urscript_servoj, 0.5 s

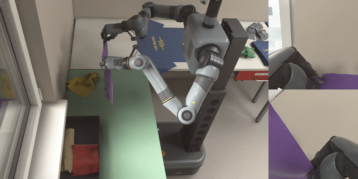R joints 56 53 -56 125 16 -90 64, 603 -105 1198, 42 -23 -88, 91 12 40, 0, tips 15 41 123, 24 48 124, 6 48 125, -13 47 121. L joints 22 43 -23 128 18 -60 80, 607 110 1200, 42 -58 -70, -91 -26 -33, 0, tips 15 -41 123, 24 -49 124, 6 -49 124, -13 -48 121. Torso joints 756. Base. Camera 616 1203 2133, -12 -69 -72, -99 9 8
servoj([0.9855, 0.9291, -0.9687, 2.1804, 0.2709, -1.5677, 1.1095]) # right
rq_move(255) # right
set_thumb([0.015, 0.041, 0.123]) # right
set_index([0.024, 0.048, 0.124]) # right
set_middle([0.006, 0.048, 0.125]) # right
set_ring([-0.013, 0.047, 0.121]) # right
servoj([0.3902, 0.7523, -0.4072, 2.2359, 0.3197, -1.0470, 1.3905]) # left
rq_move(255) # left
set_thumb([0.015, -0.041, 0.123]) # left
set_index([0.024, -0.049, 0.124]) # left
set_middle([0.006, -0.049, 0.124]) # left
set_ring([-0.013, -0.048, 0.121]) # left
set_torso([0.756])
set_base([0.000, 0.000, 0.0000])

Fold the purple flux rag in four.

set_thumb([0.021, 0.071, 0.108]) # right
set_index([0.022, 0.030, 0.115]) # right
set_middle([0.006, 0.038, 0.119]) # right
servoj([0.3903, 0.7523, -0.4070, 2.2363, 0.3197, -1.0479, 1.3913]) # left
set_thumb([0.021, -0.070, 0.108]) # left
set_index([0.022, -0.031, 0.116]) # left
set_middle([0.006, -0.040, 0.119]) # left
set_ring([-0.012, -0.048, 0.121]) # left
